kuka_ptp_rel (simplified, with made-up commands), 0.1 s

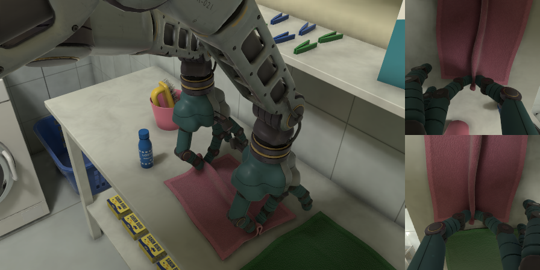R joints -9 69 -18 74 -1 38 7, 806 -134 31, 1 6 -100, 100 -8 0, 1, tips 0 -17 232, 37 144 222, 0 12 235, -37 145 221. L joints -35 94 -75 71 -104 -62 147, 835 108 54, 5 -5 -100, -100 0 -5, 1, tips 0 20 232, 37 -124 232, 0 -10 235, -37 -124 232. Torso joints 212. Camera 321 -528 753, 50 63 -60, 79 -62 1

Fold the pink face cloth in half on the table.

R: PTP_REL {A1 -0.07, A2 -0.43, A3 0.01, A4 0.57, A5 -0.01, A6 -0.43, A7 -0.05}
R: GRIP(0.0)
R: SET_index({index_x 0.0, index_y -3.7, index_z 1.7})
R: SET_ring({ring_x 0.0, ring_y -3.3, ring_z 1.5})
L: PTP_REL {A1 -0.08, A2 -0.12, A3 -0.04, A4 0.11, A5 -0.06, A6 -0.07, A7 -0.02}
L: GRIP(0.0)
